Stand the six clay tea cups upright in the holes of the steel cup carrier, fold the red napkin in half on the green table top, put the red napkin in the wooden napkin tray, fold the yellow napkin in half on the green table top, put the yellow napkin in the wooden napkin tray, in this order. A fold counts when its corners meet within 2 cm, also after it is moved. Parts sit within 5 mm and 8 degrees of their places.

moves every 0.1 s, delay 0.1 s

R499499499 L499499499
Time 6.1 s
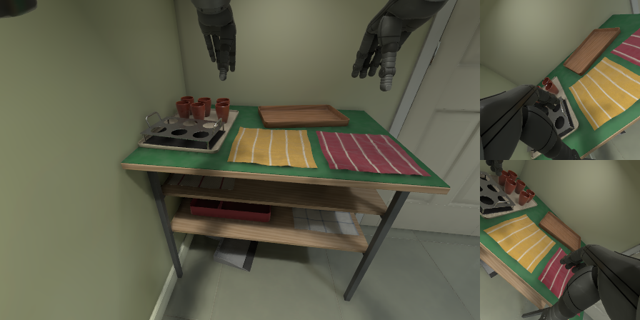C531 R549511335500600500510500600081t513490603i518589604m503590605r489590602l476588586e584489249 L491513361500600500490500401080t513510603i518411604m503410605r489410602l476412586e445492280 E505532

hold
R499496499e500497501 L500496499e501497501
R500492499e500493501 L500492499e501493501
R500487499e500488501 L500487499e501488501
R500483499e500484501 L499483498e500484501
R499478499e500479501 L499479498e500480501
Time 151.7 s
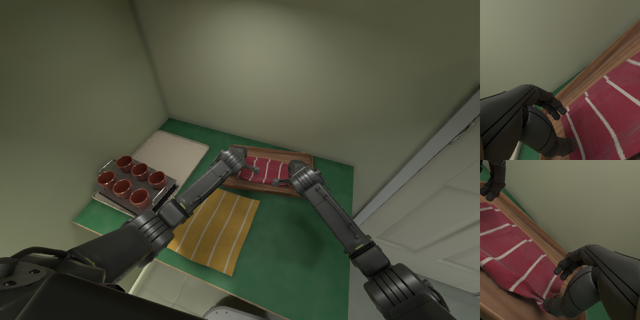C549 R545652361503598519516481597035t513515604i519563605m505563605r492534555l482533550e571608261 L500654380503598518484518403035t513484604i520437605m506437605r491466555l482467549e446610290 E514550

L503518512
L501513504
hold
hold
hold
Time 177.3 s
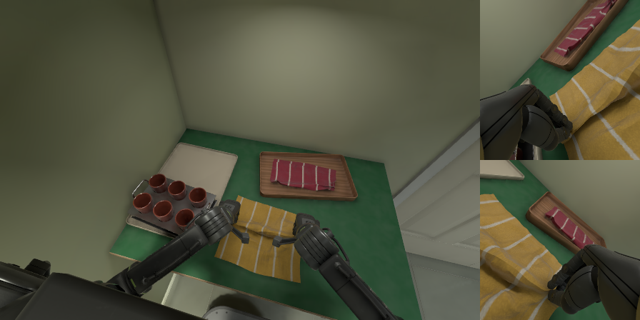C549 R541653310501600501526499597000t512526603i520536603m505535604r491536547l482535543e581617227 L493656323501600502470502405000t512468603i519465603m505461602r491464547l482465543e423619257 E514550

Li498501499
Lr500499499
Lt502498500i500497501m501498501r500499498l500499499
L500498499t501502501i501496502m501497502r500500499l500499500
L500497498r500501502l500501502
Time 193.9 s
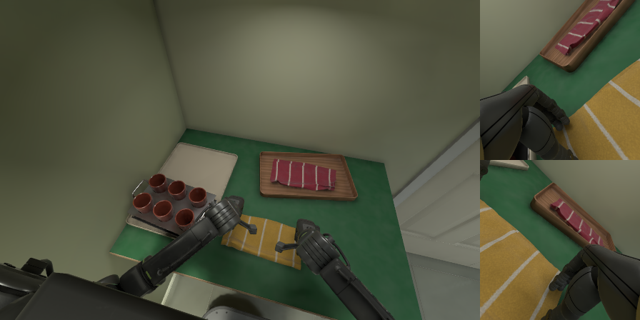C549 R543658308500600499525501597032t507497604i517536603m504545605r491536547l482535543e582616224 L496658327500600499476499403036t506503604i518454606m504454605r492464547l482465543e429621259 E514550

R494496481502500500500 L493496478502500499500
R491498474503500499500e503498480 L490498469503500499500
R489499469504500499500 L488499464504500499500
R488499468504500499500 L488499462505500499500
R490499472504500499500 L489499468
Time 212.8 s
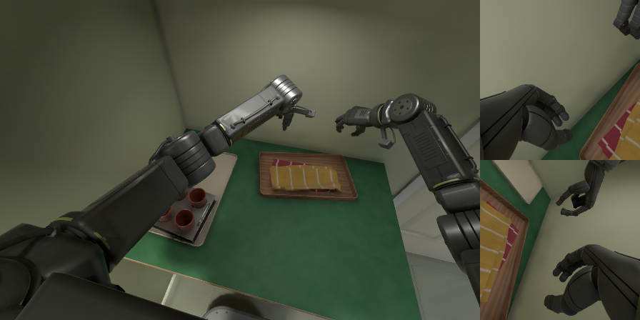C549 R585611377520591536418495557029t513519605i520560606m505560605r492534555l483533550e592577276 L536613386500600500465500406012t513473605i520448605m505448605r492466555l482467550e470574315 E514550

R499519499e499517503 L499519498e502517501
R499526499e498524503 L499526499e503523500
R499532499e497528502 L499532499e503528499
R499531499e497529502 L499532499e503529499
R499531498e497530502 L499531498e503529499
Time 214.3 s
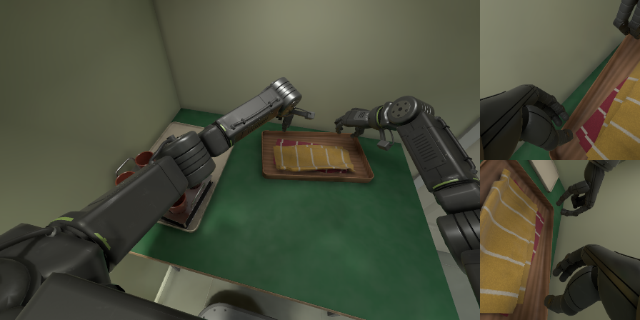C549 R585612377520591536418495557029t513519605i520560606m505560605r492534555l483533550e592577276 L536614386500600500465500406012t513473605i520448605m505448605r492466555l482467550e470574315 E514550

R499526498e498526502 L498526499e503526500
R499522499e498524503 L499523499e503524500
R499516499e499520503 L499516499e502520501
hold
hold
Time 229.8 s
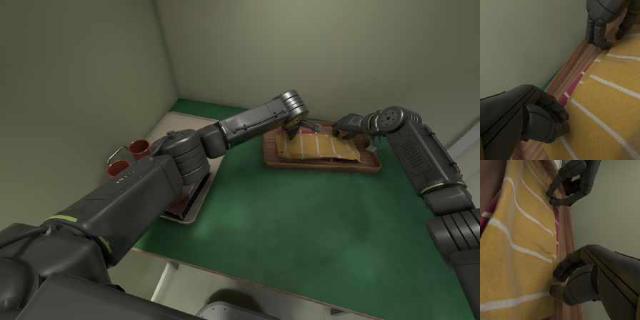C549 R586619380522591535425493566013t513534604i519559605m505560605r492533556l482533550e590580277 L541619378499600499463498407003t514462603i520447606m506447605r492466555l482467550e468573316 E514550

R499500499 L497503498500498500500
L494503497500497500500
R499501499 L492503495500496500500
L491502495500495500500
L491502494500495500500
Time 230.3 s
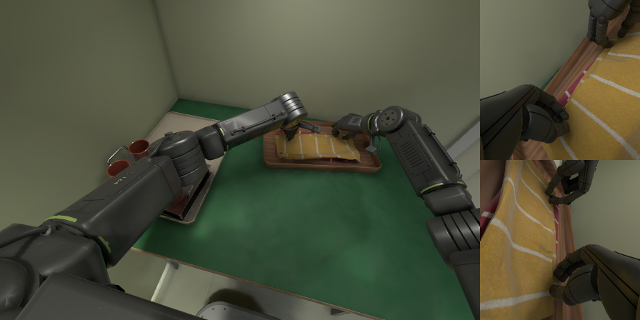C549 R585619380522591535425493566013t513534604i519559605m505560605r492533556l482533550e590580277 L539619378500600499467499406003t514462603i520446606m506447605r492466555l482467550e466574316 E514550

L490502494500495500500
L490503494500495501500
L490503494499495501500
hold
hold
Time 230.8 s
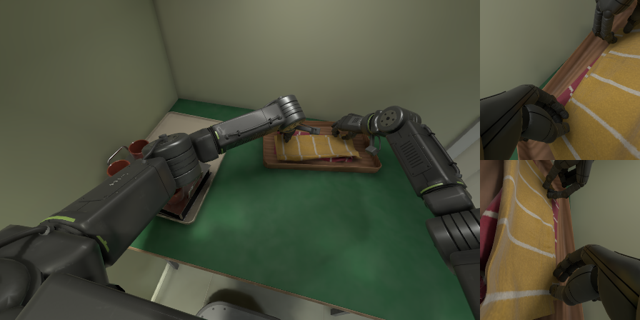C549 R585619380522591535425493566013t513535604i519560605m505560605r492533556l482533550e590580277 L537619376500600500472500404004t514462603i521445606m506447605r492466555l482467550e464576317 E514550

hold
hold
R500496499 L497498499
R500492499 L497492499
R500485499 L498483499e498489504
R499480499 L499476499e497481507
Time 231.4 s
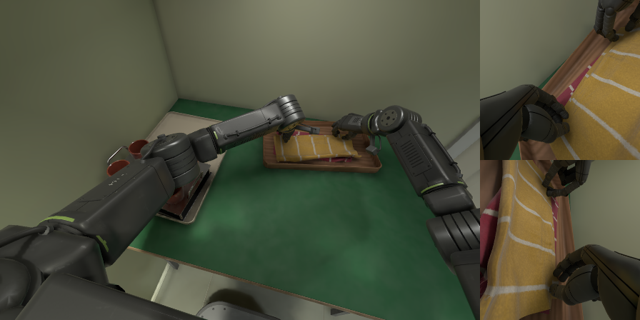C549 R586619379522591534425494566012t514535604i520560605m505560605r492533556l482533550e590580277 L536619375500600499473499404003t514462603i520446606m506447605r492466555l482467550e463576316 E514550

R498479498 L499474499i500501500e497480507
R499482498 L499479499e498482506
L499487499
L499493499
hold
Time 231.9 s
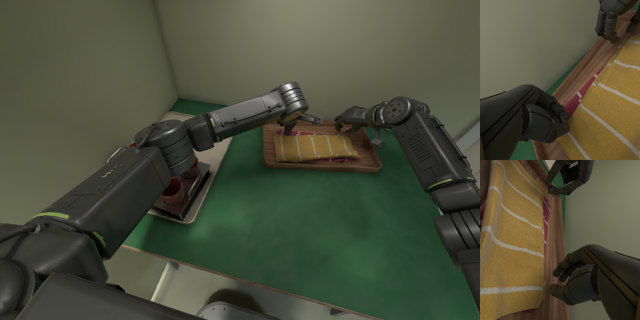C549 R586612379522591534425494566012t514535604i520559605m505560605r492533556l482533550e592578277 L536611375500600499473499404002t514462603i520447606m506447605r492466555l482467550e461569319 E514550

hold
hold
L499498499
R499498499 L500498499e501495501
R498498499 L500496499501500499500e500493502
R498497498 L500496499e500493502
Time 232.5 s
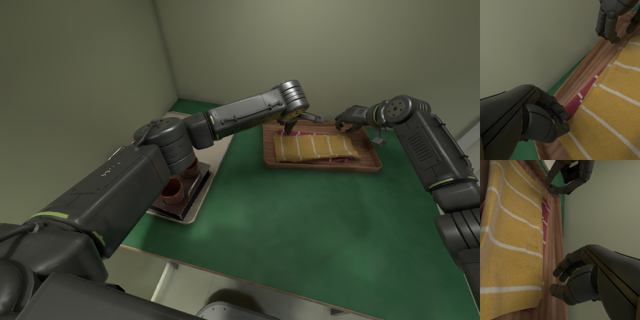C549 R586611379522591534425494566012t514535604i520559605m505560605r492533556l482533550e592577277 L536610375499600499474498404002t514462603i520448606m506447605r492466555l482467550e461568319 E514550

Le500493502
hold
hold
hold
hold
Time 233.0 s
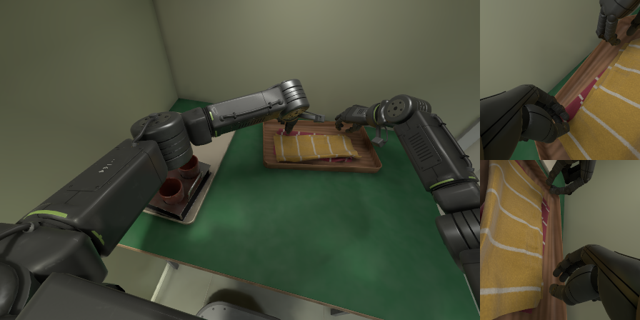C549 R585611379522591534425494566012t514535604i520559605m505560605r492533556l482533550e592577276 L536609375500600499474499404002t514462603i520448606m506447605r492466555l482467550e461566320 E514550

L498500505501501500500t499508501i500503499m499504500
L496502512501502500500
L493504523502504500500
L491505530502505499500
L491505529502505499500
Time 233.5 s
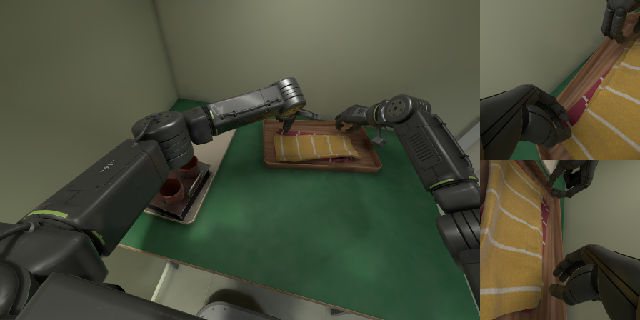C549 R585611379522591534425494566012t514535604i520559605m505560605r492533556l482533550e592577276 L535610381500600501470501405007t512470604i520450605m505451605r492466555l482467550e462566320 E514550

L492504525502504499500
L494502515
hold
hold
R499499499
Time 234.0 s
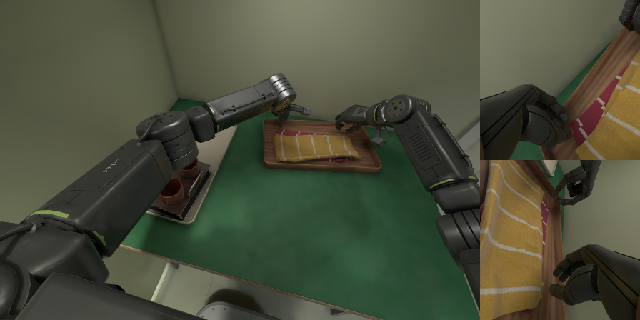C549 R585611379522591534425494566012t514535604i520559605m505560605r492533556l482533550e592577276 L533611388501600502467502406007t512470604i520450605m505451605r492466555l482467550e463565320 E514550

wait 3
L499499499
L501501499501501501500
L504504499501502502500
L509509499501503503500
L514514498500504504500
L515516498500504504500
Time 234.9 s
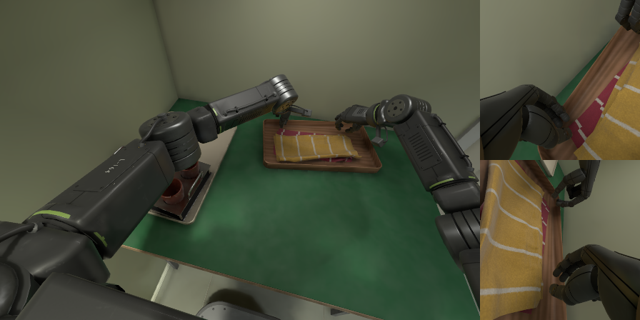C549 R585611379522591534425494566012t514535604i520559605m505560605r492533556l482533550e592577276 L534613388499600503465502406007t512470604i520450605m505451605r492466555l482467550e466565319 E514550

L511516498
L505513498
hold
hold
L499500499
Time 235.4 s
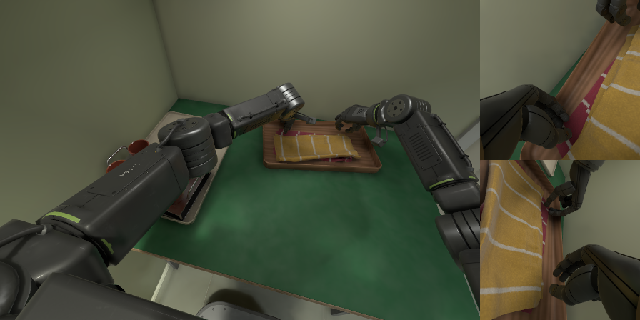C549 R585611379522591534425494566012t514535604i520559605m505560605r492533556l482533550e592577276 L539619388496600503462501408007t512470604i520450605m505451605r492466555l482467550e473566316 E514550

hold
hold
hold
hold
L498501498
L498502498
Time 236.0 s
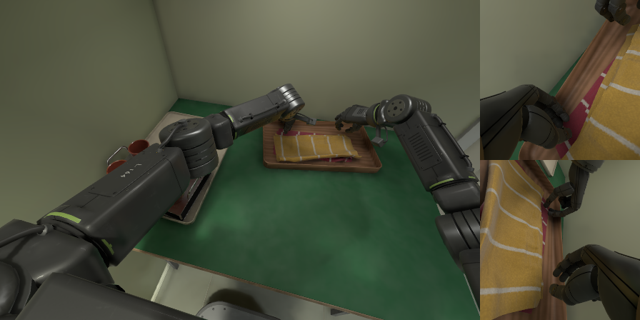C549 R585611379522591534425494566012t514535604i520559605m505560605r492533556l482533550e592577276 L539619388496600503462501408007t512470604i520450605m505451605r492466555l482467550e474567316 E514550

L498503499
L498503499
hold
hold
hold
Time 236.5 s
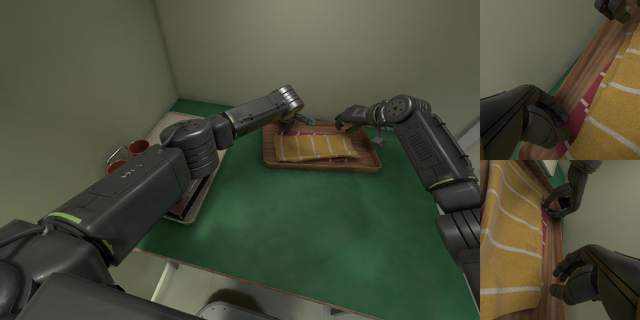C549 R585611379522591535425494566012t514535604i520559605m505560605r492533556l482533550e592577277 L539619388496600503462501408007t512470604i520450605m505451605r492466555l482467550e474567316 E514550

Lt503486496
hold
hold
L498502498500500501500
Li500500501
hold
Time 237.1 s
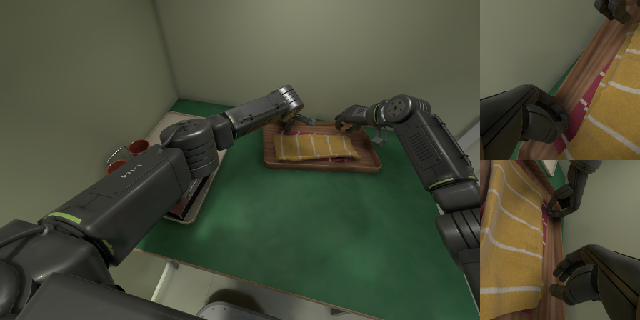C549 R585611379522591534425494566012t514535604i520559605m505560605r492533556l482533550e592577277 L539619388496600503462501408000t515459601i520451605m505451605r492466555l482467550e474567316 E514550

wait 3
L498495499500500500500
L496490498
L489483498
L482477496
L479477495
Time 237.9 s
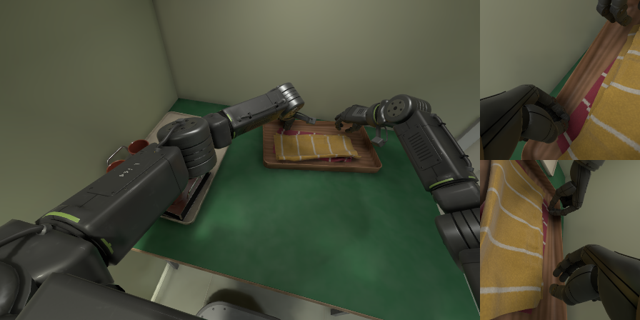C549 R585611379522591534425494566012t514535604i520559605m505560605r492533556l482533550e592577276 L537616388496600503462501408000t515458601i520450606m505451605r492466555l482467550e469566318 E514550

L481482496
L487489497
L493494498
hold
hold
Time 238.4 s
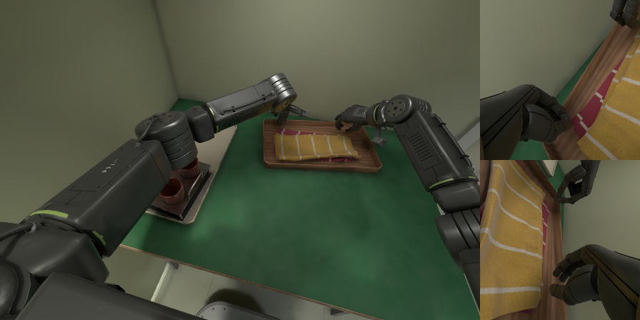C549 R585611379522591534425494566012t514535604i520559605m505560605r492533556l482533550e592577276 L532611387496600504462502408000t515458601i520450606m505451605r492466555l482467550e463565320 E514550

hold
R501500499499500498500
R504502500497500496500
R508504502495500493500
R511505503493500490500
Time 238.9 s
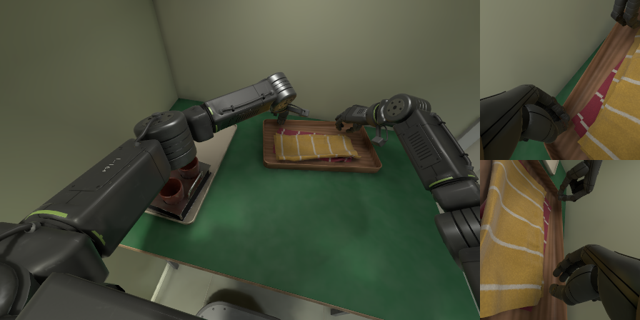C549 R587612379525591532425498566012t514535604i520559605m505560605r492533556l482533550e591576278 L532611387496600503462501408000t515458601i520450606m505451605r492466555l482467550e463565320 E514550

R512506504492500488500
R512507503492500488500
R509510502494500491500
R505512500496500494500
R502510499
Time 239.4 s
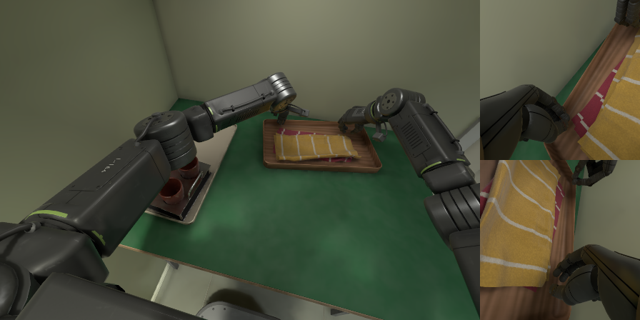C549 R592616381537590524425514565012t514535604i520559605m505560605r492533556l482533550e586571283 L532611387496600503462501408000t515458601i520450606m505451605r492466555l482467550e463565320 E514550

hold
hold
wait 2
R499500498
hold
R500501499
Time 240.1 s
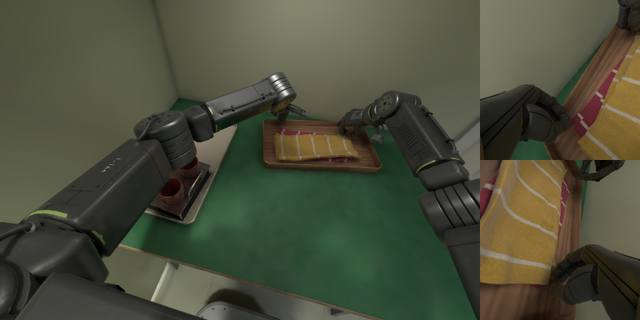C549 R592617381538589523426515565012t514535604i520559605m505560605r492533556l482533550e585571284 L532611387496600503462501408000t515458601i520450606m505451605r492466555l482467550e463565320 E514550

R500502499
hold
hold
hold
R502500497
R504500497
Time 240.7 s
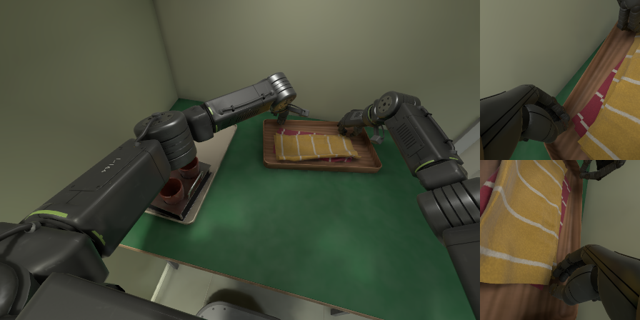C549 R592618381538589523425515565012t514535604i519559605m505560605r492533556l482533550e585571284 L532611387496600503462501408000t515458601i520450606m505451605r492466555l482467550e463565320 E514550

R506499496
R506497496
R505491496
R502484497
R500479498
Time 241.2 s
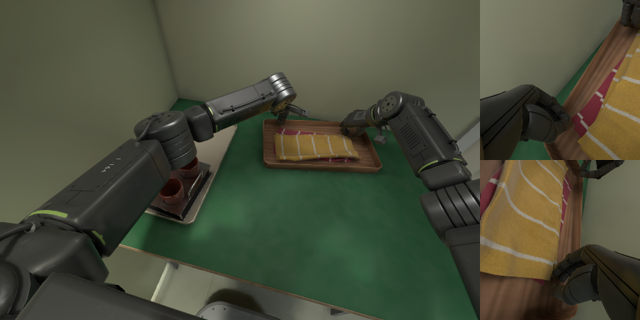C549 R594617380538590523425515565012t514535604i519559605m505560605r492533556l482533550e586570283 L532611387496600503462501408000t515458601i520450606m505451605r492466555l482467550e463565320 E514550

R499479498
R499484498
hold
hold
hold
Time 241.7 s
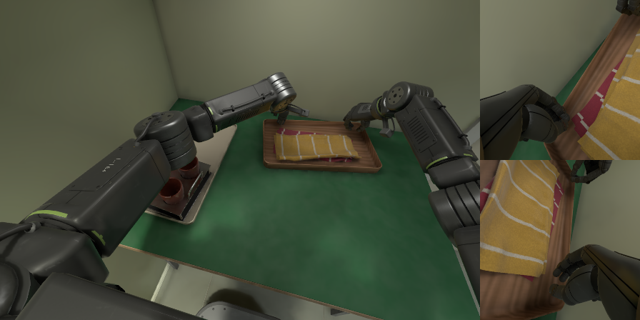C549 R595611380538589523426515565012t514535604i520559605m505560605r492533556l482533550e587569283 L532611387496600503462501408000t515458601i520450606m505451605r492466555l482467550e463565320 E514550

hold
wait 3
R499499497
hold
hold
hold
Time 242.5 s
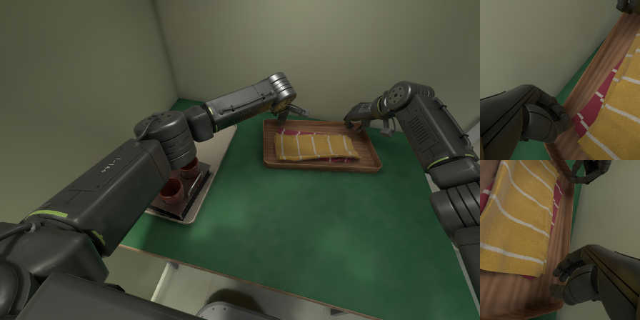C549 R595611380538589523426515565012t514535604i520559605m505560605r492533556l482533550e588569283 L532611387496600503462501408000t515458601i520450606m505451605r492466555l482467550e463565320 E514550

hold
R498493497t499484501 L499493498t498517503i500497499m500496500
R496486495t499479501i500505500m500505500 L498485496t498522503i500491499m500490500
R495475490t499476501i500511500m500511500 L498472492t498526503i500486500m500485500
R493465485500502501500t499479500i500515500m500515500 L497462488t499522501i500482500m500483500
R492457478501505504500 L496454482501500499500t500520500i500482500m500482500
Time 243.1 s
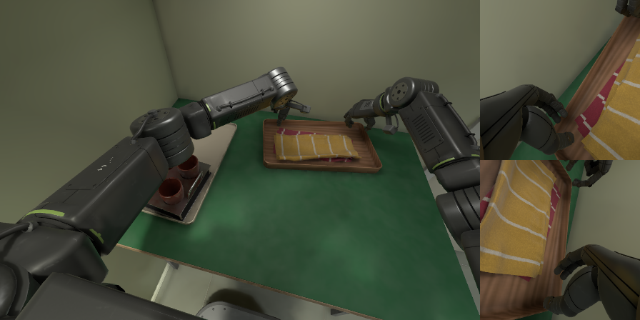C549 R594605378538589523426515565046t513510605i520569606m505570606r492533556l482533550e591569281 L531604385496600503462502408034t513484605i520437605m505437605r492466555l482467550e460563321 E514550

R493454472502509507500 L494452477502500498500e478478507
R495458467503513510500e530500474 L493457474502500497500e474475508
R497463466504516512500e532497471 L493465473503500497500e475474506
R498469465504517513500e531497470 L494471472503501497500e477476504
R498472465504518513500e529494470 L494474472503500497500e478476503
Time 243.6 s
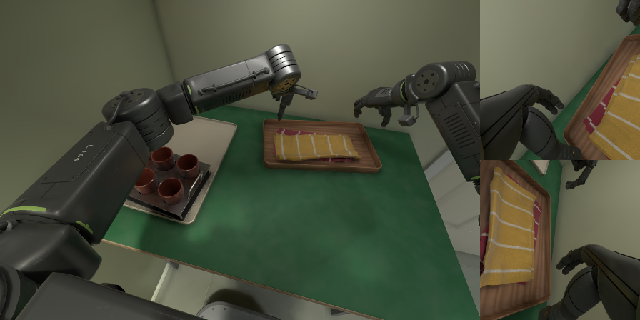C549 R592590368532592521435505576060t512503605i520575605m505576605r492533556l482533550e601569273 L530589378499600507462506408060t513497604i520425605m505424605r492466555l482467550e452556323 E514550

R498473465503518513500e527492470 L493474472502500497500e480474502
R498473466503517513500e524492471 L493475472502500497500e481473500
R498474468503516513500e520494473 L494476474502501497500e483473499
R498476471503515512500e518492475 L494479476502501497500e486473499
R498481477502512510500e514491480 L496483481502500497500e489477498
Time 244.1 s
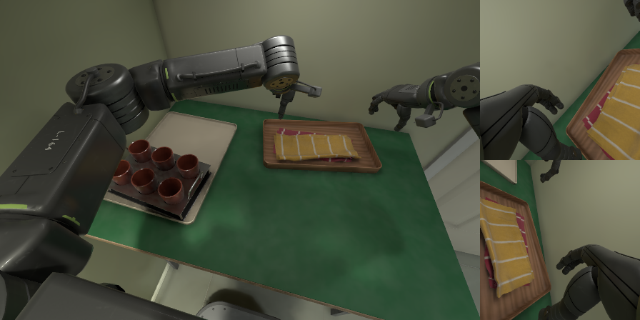C549 R591579353519596520457490590060t512503605i520575605m505576605r492533556l482533550e613566258 L528579366503599511462512408060t513497604i520425605m505424605r492466555l482467550e442544324 E514550

R498486483502509507500e511491485 L497487486e493482498
R499492489 L497492492
hold
R499498497500501501500
hold
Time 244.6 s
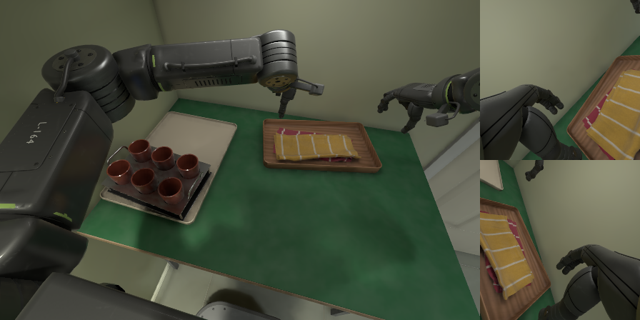C549 R590575349515597520465486593060t512503605i520575605m505576605r492533556l482533550e616563254 L527575363505599512462514408060t513497604i520425605m505424605r492466555l482467550e440539323 E514550

R499499499
hold
hold
hold
R499499500
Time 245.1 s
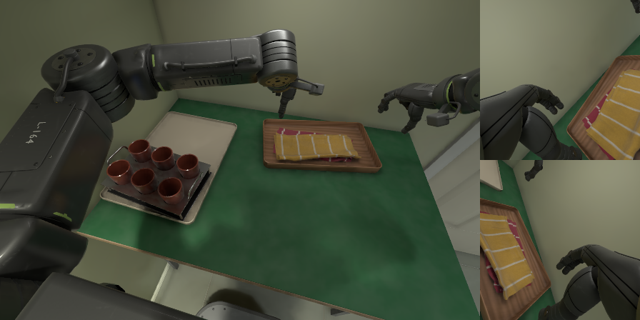C549 R590575349515597520465486593060t512503605i520575605m505576605r492533556l482533550e616563254 L527575363505599512462513408060t513497604i520425605m505424605r492466555l482467550e440539323 E514550

hold
hold
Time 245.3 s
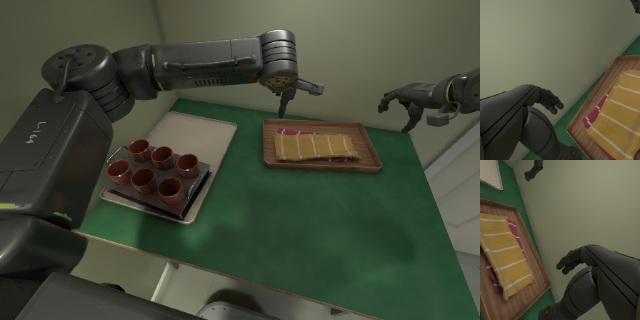C549 R590575349515597520465486593060t512503605i520575605m505576605r492533556l482533550e616563254 L527575363505599512462513408060t513497604i520425605m505424605r492466555l482467550e440539323 E514550

hold
hold
hold
hold
hold
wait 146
done
